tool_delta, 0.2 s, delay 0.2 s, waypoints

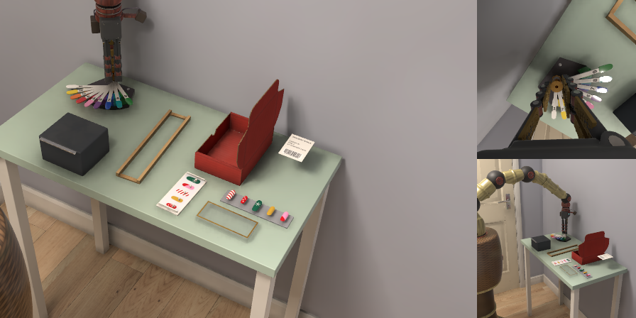R -264 976 1443, 0 100 0, 23 0 -97, 24. Camera 1043, 5 66 75, 100 -8 0

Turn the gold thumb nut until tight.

R500500501500500594476
